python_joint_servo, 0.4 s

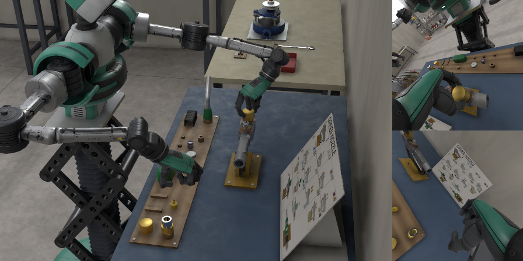R joints 94 101 -93 114 98 -53 -15, 412 -409 1045, 0 -1 -100, 90 43 0, 27, tips 16 17 107, 16 76 107, 6 44 74, -10 40 66, -21 39 60. L joints 81 16 -75 39 107 -107 -115, 526 129 985, -3 1 -100, 78 62 -2, 33, tips 15 -23 124, 24 -71 125, 6 -71 125, -10 -43 56, -22 -42 51. Torso joints 328. Base. Camera 731 -1568 1969, -19 83 -53, 98 21 -3
right.servo_j([1.639, 1.759, -1.619, 1.993, 1.711, -0.919, -0.270])
right.gripper.move(0.027)
right.move_thumb(0.016, 0.017, 0.107)
right.move_index(0.016, 0.076, 0.107)
right.move_middle(0.006, 0.044, 0.074)
right.move_ring(-0.010, 0.040, 0.066)
right.move_little(-0.021, 0.039, 0.060)
left.servo_j([1.405, 0.280, -1.306, 0.678, 1.865, -1.874, -2.004])
left.gripper.move(0.033)
left.move_thumb(0.015, -0.023, 0.124)
left.move_index(0.024, -0.071, 0.125)
left.move_middle(0.006, -0.071, 0.125)
left.move_ring(-0.010, -0.043, 0.056)
left.move_little(-0.022, -0.042, 0.051)
torso.move(0.328)
base.move(0.000, 0.000, 0.000)

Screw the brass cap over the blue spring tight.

right.servo_j([1.638, 1.759, -1.621, 1.993, 1.711, -0.917, -0.270])
right.move_thumb(0.016, 0.018, 0.107)
right.move_ring(-0.010, 0.041, 0.066)
left.servo_j([1.304, 0.571, -1.237, 1.107, 1.919, -1.501, -1.403])
left.gripper.move(0.038)
left.move_thumb(0.015, -0.020, 0.124)
left.move_index(0.025, -0.073, 0.125)
left.move_middle(0.006, -0.074, 0.125)
left.move_ring(-0.011, -0.042, 0.056)
left.move_little(-0.021, -0.041, 0.051)
